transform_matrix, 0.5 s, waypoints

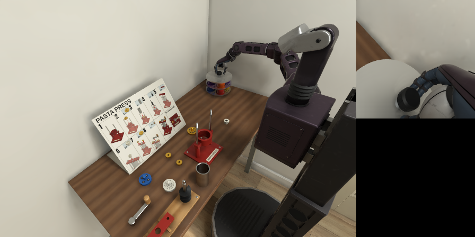R 604 -402 141, 0 0 -100, 97 23 0, 38, tips 13 16 105, 21 68 106, 6 66 106, -8 34 56, -18 33 50. Base. Camera -46 574 739, 58 -49 -65, -70 -71 -8
matrix: -0.229 0.973 0.004 0.604 0.973 0.230 -0.002 -0.402 -0.003 0.003 -1.000 0.141; gripper: 0.038; thumb: 0.013 0.016 0.105; index: 0.021 0.068 0.106; middle: 0.006 0.066 0.106; ring: -0.008 0.034 0.056; little: -0.018 0.033 0.050
base: 0.000 0.000 0.000

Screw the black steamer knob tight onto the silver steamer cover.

matrix: -0.226 0.974 0.001 0.606 0.974 0.226 -0.004 -0.371 -0.004 0.000 -1.000 0.139; gripper: 0.033; thumb: 0.012 0.016 0.105; index: 0.020 0.062 0.105; middle: 0.005 0.063 0.105; ring: -0.008 0.034 0.055
base: 0.000 0.000 -0.001
